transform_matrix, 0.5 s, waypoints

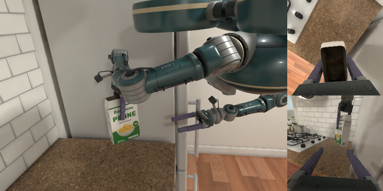R 208 170 146, 43 90 -9, 90 -44 0, 80. L 344 363 209, 1 14 -99, 99 -11 0, 55. Camera -292 653 555, 78 -51 -37, -57 -82 -7
right matrix: 0.040 0.900 0.434 0.208 0.078 -0.436 0.897 0.170 0.996 -0.002 -0.088 0.146; gripper: 0.080
left matrix: 0.105 0.994 0.011 0.344 0.985 -0.105 0.136 0.363 0.136 -0.003 -0.991 0.209; gripper: 0.055

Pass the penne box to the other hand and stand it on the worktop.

right matrix: 0.039 0.901 0.432 0.208 0.079 -0.434 0.897 0.171 0.996 -0.001 -0.088 0.146
left matrix: -0.205 0.978 -0.027 0.409 0.967 0.207 0.146 0.410 0.149 0.003 -0.989 0.178; gripper: 0.051
